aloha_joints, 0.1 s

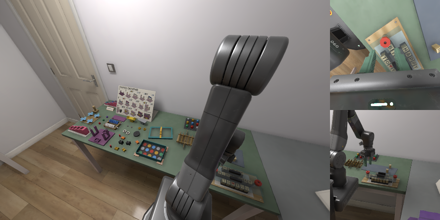R joints 18 24 123 0 34 100, 312 -150 138, 0 0 -100, 88 -47 0, 40. Torso joints 475. Base. Camera -88 29 751, 75 27 -60, 34 -94 0
[0.313, 0.413, 2.140, -0.001, 0.587, 1.745, 0.36, 0.475, 0.000, 0.000, 0.000]

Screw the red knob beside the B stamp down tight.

[0.311, 0.321, 2.109, -0.001, 0.713, 1.746, 0.36, 0.475, 0.000, 0.000, 0.000]
